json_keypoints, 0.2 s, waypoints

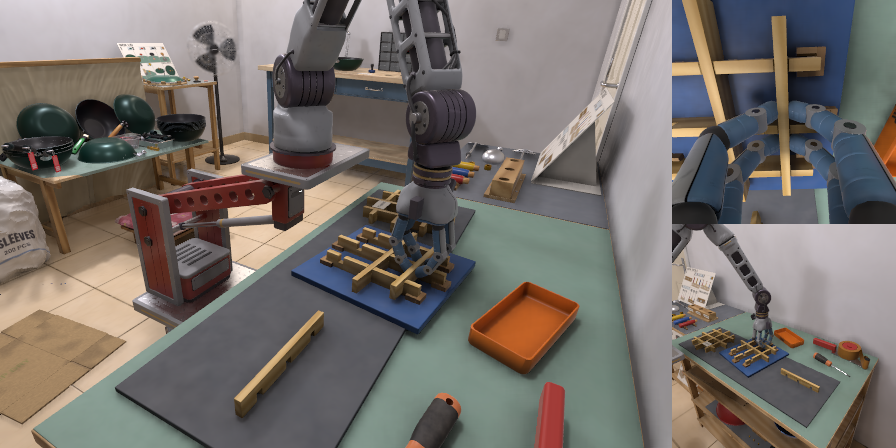R 721 -278 49, 0 1 -100, 99 -13 0, 4, tips 19 -10 146, 18 10 146, -18 10 145, -18 -10 146. Base. Camera 878 -882 406, -43 80 -43, 87 49 4
{"arm": {"points": [720.8, -279.4, 168.5, 709.3, -276.9, 48.5, 732.9, -280.1, 48.5], "thumb": [18.9, -10.2, 145.7], "index": [18.4, 9.6, 145.9], "middle": [-18.4, 10.2, 145.3], "ring": [-18.4, -9.7, 145.8]}, "base": [0.0, 0.0, 0.000]}

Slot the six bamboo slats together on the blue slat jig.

{"arm": {"points": [720.8, -279.6, 165.7, 711.2, -277.3, 45.7, 731.0, -279.9, 45.8], "thumb": [18.8, 7.9, 136.3], "index": [18.4, -17.9, 130.3], "middle": [-18.4, -15.8, 131.3], "ring": [-18.4, 17.6, 130.5]}}
